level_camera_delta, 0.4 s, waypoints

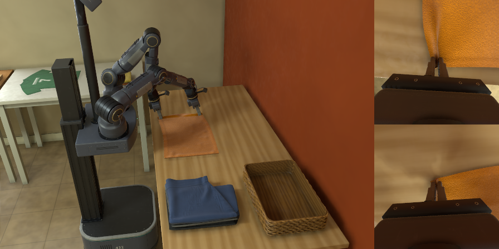R 51 1093 2011, 31 95 4, 13 0 -99, 4. L -196 1094 1976, 22 97 4, 14 1 -99, 8. Base. Camera 1111, -1 50 86, 100 3 0

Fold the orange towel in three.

R502492493500500500499 L503491494499501500501 B500500500
